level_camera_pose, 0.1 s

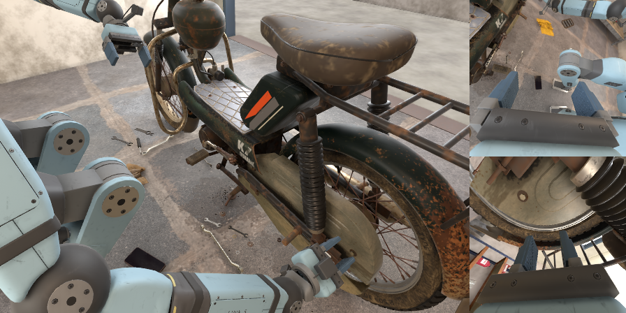R 230 587 363, 81 1 58, -51 -47 72, 40. L -312 314 835, 43 57 -70, -66 -33 -68, 94. Camera 986, -1 64 77, 100 1 0
R557647341581501558449453572040 L422579459543557430434467432094

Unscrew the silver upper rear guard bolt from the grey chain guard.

R559647341580501559447457573040
